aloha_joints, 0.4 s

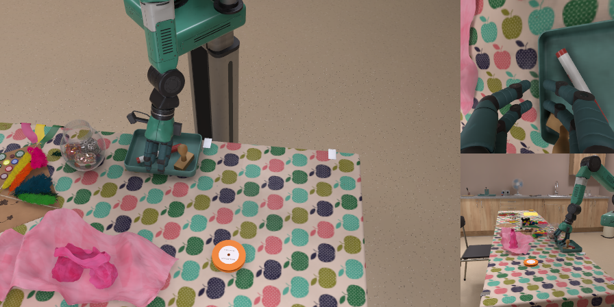R joints -57 49 118 63 -13 129, 371 392 46, 33 15 -93, -67 -66 -34, 18, tips 18 -17 147, 18 17 147, -18 17 147, -18 -17 147. Torso joints 791. Camera 723 1180 1099, -39 -51 -77, -79 61 -1
[-0.998, 0.862, 2.063, 1.104, -0.222, 2.259, 0.14, 0.018, -0.017, 0.147, 0.018, 0.017, 0.147, -0.018, 0.017, 0.147, -0.018, -0.017, 0.147, 0.791]

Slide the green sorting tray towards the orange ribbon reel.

[-0.998, 0.901, 2.055, 0.981, -0.238, 2.384, 0.14, 0.018, -0.017, 0.147, 0.018, 0.017, 0.147, -0.018, 0.017, 0.147, -0.018, -0.017, 0.147, 0.791]
